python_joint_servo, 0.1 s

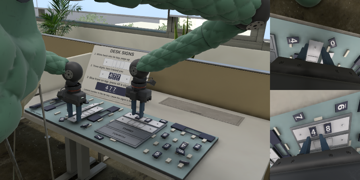R joints 77 61 -115 111 68 -59 -91, 618 -361 55, 0 0 -100, -51 -86 0, 30. L joints 70 19 -110 105 63 -71 63, 570 -82 39, 0 0 -100, 52 85 0, 44. Torso joints 818. Camera -483 -436 560, 94 8 -34, 9 -100 3
right.servo_j([1.346, 1.058, -2.008, 1.936, 1.193, -1.032, -1.595])
right.gripper.move(0.030)
left.servo_j([1.230, 0.338, -1.918, 1.838, 1.105, -1.237, 1.093])
left.gripper.move(0.044)
torso.move(0.818)

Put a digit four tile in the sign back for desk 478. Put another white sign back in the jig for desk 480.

right.servo_j([1.358, 1.137, -1.998, 1.989, 1.234, -1.035, -1.548])
right.gripper.move(0.031)
left.servo_j([1.274, 0.289, -1.925, 1.843, 1.150, -1.245, 0.911])
left.gripper.move(0.038)
